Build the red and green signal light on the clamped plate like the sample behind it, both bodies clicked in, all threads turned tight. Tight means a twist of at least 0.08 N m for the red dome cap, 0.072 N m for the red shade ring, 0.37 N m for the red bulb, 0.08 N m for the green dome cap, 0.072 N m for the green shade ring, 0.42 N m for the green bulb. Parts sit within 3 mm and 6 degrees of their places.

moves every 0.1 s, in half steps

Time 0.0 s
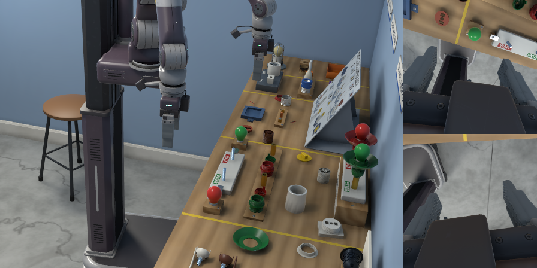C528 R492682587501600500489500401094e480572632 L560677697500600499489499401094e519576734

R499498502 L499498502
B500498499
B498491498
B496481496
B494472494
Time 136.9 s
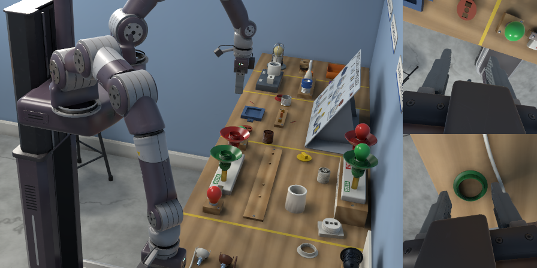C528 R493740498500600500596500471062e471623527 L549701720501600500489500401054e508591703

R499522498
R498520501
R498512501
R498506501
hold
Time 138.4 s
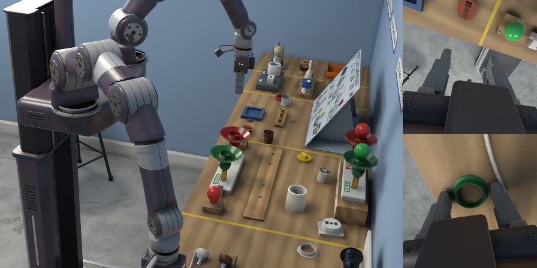C528 R493744498500600500596500471062e472627526 L549701720501600500489500401054e508591703

hold
R500498500500500500496
hold
R498498501
R498490501
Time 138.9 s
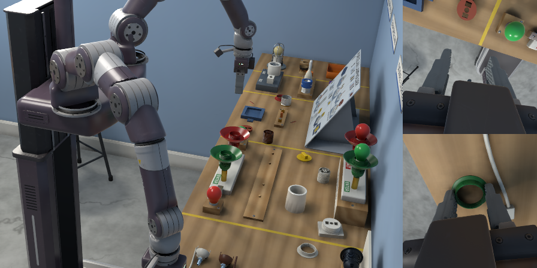C528 R493744498500600500596500471045e472627526 L549701720501600500489500401054e508591703

R498478501
R503458518500492500500
R513440549500480500500
R523436575500468500500
R530444594503460501500
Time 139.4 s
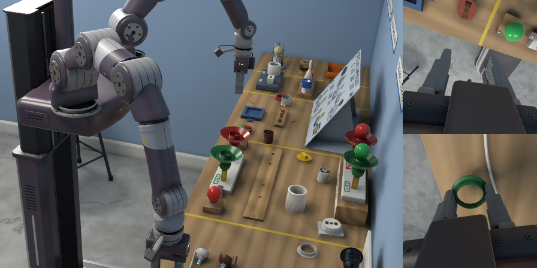C528 R496733507501600499599499484045e474615532 L549701720501600500489500401054e508591703

R533456601503456501500
R534462603502456499500
R534466603502454499500
R532468605502452499500
R532472605503450501500
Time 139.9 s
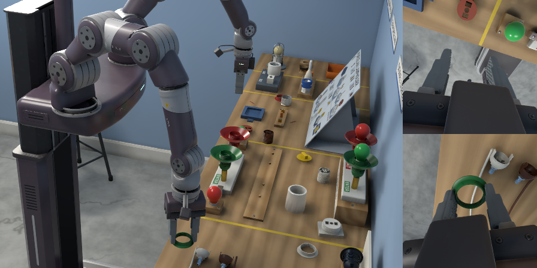C528 R504724533500600499597500524045e482602549 L549701720501600500489500401054e508591702

R532472605502450499500
R535472607502448499500
R535474607502448499500
R532476605503448501500
R532476605503446501500
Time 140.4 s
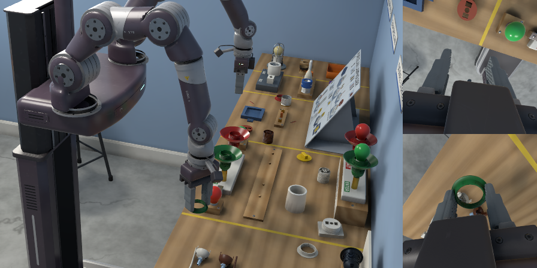C528 R513717561500600499576501565045e487596569 L549702720501600500489500401054e508591702

R535476607502446499500
R535478607502448499500
R534478605502450499500
R534478605502450499500
R535480607503450501500
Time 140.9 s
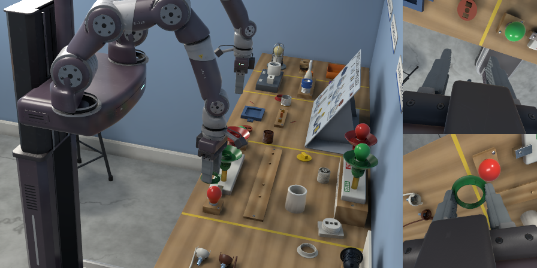C528 R522711589500600499539501592045e489593588 L549702720501600500489500401054e508590702

R535480607503452501500
R533482607502454499500
R535484607502454499500
R535492607502456499500
R534504603502460499500
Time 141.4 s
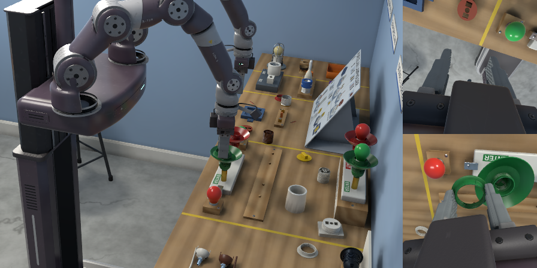C528 R531707617500600499498501600045e490596605 L549702720501600500489500401054e508590702

R525510580504470499500
R511506541504484499500
hold
R497498499
hold
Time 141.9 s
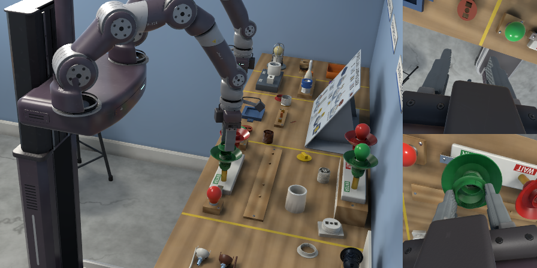C528 R534709628500600500484500599045e491599611 L549702720501600500489500401054e507590702

hold
hold
R497514503500498500500
R495526504
R496526501
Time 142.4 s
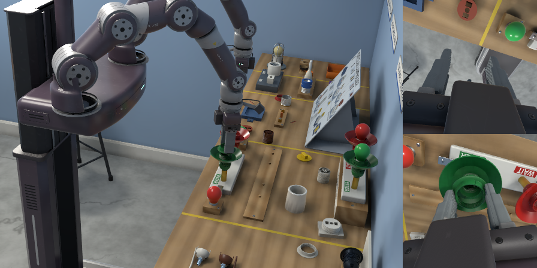C528 R534712629500600500483500599045e492602612 L549702720501600500489500401054e508590702

R498518501
R498510501
R497506499
hold
R497502499
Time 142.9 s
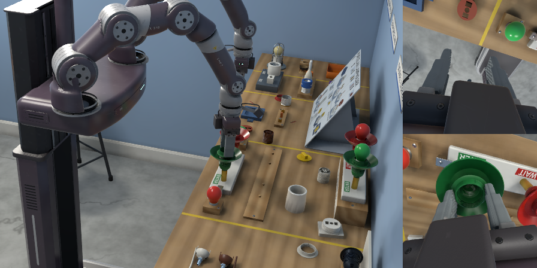C528 R534715629500600500483500599045e493604612 L549701720501600500489500401054e508590702

hold
hold
R497502499500550500500
R497504499500600500500
R496504500500622500500
R496504500500622500500
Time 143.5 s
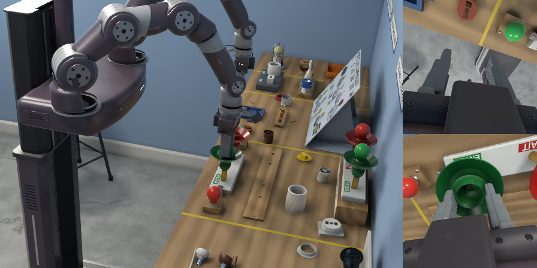C528 R534715629500600500538500592045e493604612 L549702720501600500489500401054e508590702

R496504501502624499500
R496504501501624497500
R498504501501624497500
R498502501502624499500
R498502501502624499500
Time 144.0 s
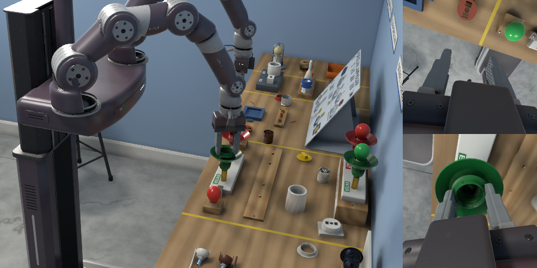C528 R534715629501600500599499517045e492604612 L549701720501600500489500401054e508591702

R499502503500624500500
R499502503500626500500
R501502502502624499500
R501502502501624497500
R501502502501624497500
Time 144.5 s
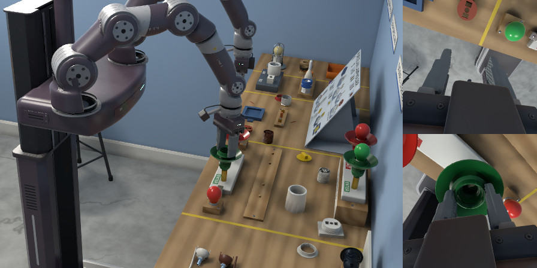C528 R534715629500600500558500419044e492604612 L549702720501600500489500401054e508591702

R501502502501624497500
R500502500502624499500
R500502500502624499500
R500502500501626497500
R500502500501626497500
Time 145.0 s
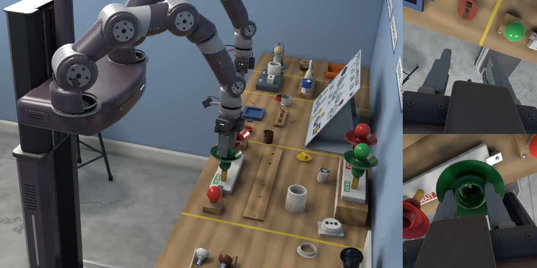C528 R534715629500600499442499418044e492605612 L549702720501600500489500401054e508591702

R500502500501624497500
R500502500501624497500
R500502500501624497500
R499500498501624497500
R499498498501624497500
